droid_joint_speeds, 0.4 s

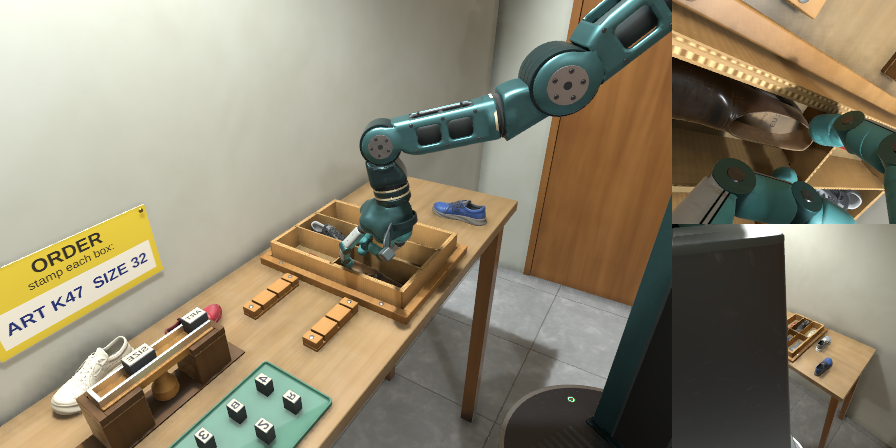R joints 30 39 39 6 -89 28, 524 -284 876, 23 -39 -89, 46 -76 45, 38, tips 0 30 106, 23 13 153, -22 13 153. Torso joints 813. Base. Camera 834 351 1356, -33 -80 -49, -91 41 -6

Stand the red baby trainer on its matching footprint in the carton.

[0.00, -0.07, 0.39, -0.05, -0.37, -0.08, 0.75, 0.000, 0.000, 0.000, 0.000, 0.000, 0.000, 0.000, 0.000, 0.000, 0.000, 0.000, 0.000, 0.000]
